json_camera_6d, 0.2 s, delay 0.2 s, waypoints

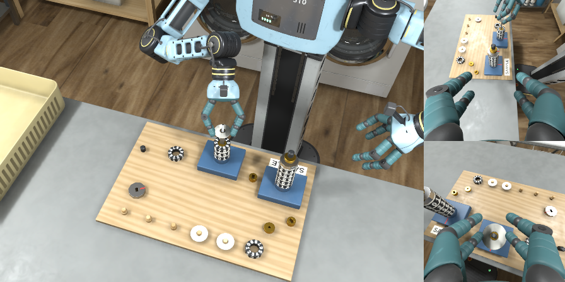R 28 -29 1176, -1 98 22, -100 -1 0, 38, tips 19 -27 131, 19 27 131, -19 27 131, -19 -28 131. L 351 11 1023, -63 30 72, 28 -77 57, 72, tips 19 44 131, 19 -44 131, -19 -44 131, -19 44 131. Camera 1111, 0 -59 -81
{"right": {"position": [0.028, -0.029, 1.176], "rotation": [0.001, 0.221, -0.975, -1.000, -0.006, -0.002], "gripper": 0.038, "thumb": [0.019, -0.027, 0.131], "index": [0.019, 0.027, 0.131], "middle": [-0.019, 0.027, 0.131], "ring": [-0.019, -0.028, 0.131]}, "left": {"position": [0.351, 0.011, 1.023], "rotation": [-0.727, -0.558, -0.401, 0.281, -0.774, 0.567], "gripper": 0.072, "thumb": [0.019, 0.044, 0.131], "index": [0.019, -0.044, 0.131], "middle": [-0.019, -0.044, 0.131], "ring": [-0.019, 0.044, 0.131]}}

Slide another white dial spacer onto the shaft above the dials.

{"right": {"position": [0.029, -0.021, 1.186], "rotation": [0.001, 0.222, -0.975, -1.000, -0.006, -0.002], "gripper": 0.038, "thumb": [0.019, -0.027, 0.131], "index": [0.019, 0.027, 0.132], "middle": [-0.019, 0.021, 0.129], "ring": [-0.019, -0.021, 0.130]}, "left": {"position": [0.352, 0.012, 1.023], "rotation": [-0.724, -0.564, -0.397, 0.290, -0.771, 0.567], "gripper": 0.072, "thumb": [0.019, 0.044, 0.131], "index": [0.019, -0.045, 0.131], "middle": [-0.019, -0.044, 0.131], "ring": [-0.019, 0.044, 0.131]}}
